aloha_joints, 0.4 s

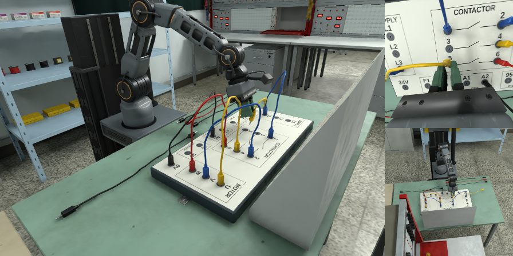R joints -11 18 102 -7 40 10, 563 78 101, 36 -1 -93, 8 -100 4, 12. Torso joints 341. Base. Camera 906 -589 431, -59 66 -46, 76 64 -5
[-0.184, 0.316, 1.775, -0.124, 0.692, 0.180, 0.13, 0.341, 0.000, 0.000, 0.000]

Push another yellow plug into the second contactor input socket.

[-0.214, 0.314, 1.838, -0.389, 0.500, 0.621, 0.00, 0.341, 0.000, 0.000, 0.000]
